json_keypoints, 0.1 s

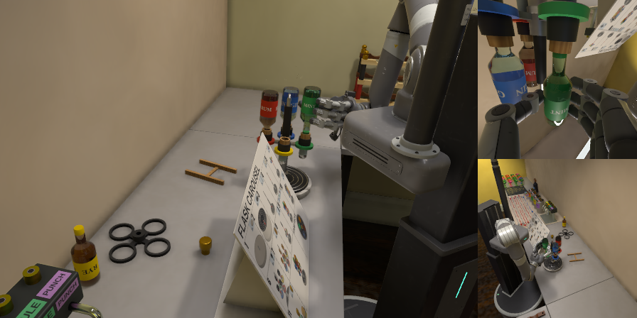R 347 119 278, -9 97 22, -100 -9 -1, 42, tips 0 -34 175, 30 31 178, 0 31 178, -30 32 178. Base. Camera -530 759 660, 80 -37 -47, -40 -91 3
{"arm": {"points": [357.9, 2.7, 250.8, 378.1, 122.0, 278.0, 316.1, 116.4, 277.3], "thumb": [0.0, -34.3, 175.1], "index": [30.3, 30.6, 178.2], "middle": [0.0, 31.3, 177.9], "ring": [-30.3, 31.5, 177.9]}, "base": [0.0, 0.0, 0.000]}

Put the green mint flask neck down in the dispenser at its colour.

{"arm": {"points": [357.2, 1.9, 241.1, 369.6, 120.2, 269.1, 322.6, 116.0, 268.1], "thumb": [0.0, 2.7, 160.1], "index": [30.3, 8.6, 171.1], "middle": [0.0, 10.3, 171.8], "ring": [-30.3, 9.5, 170.9]}, "base": [-0.1, 0.0, 0.000]}
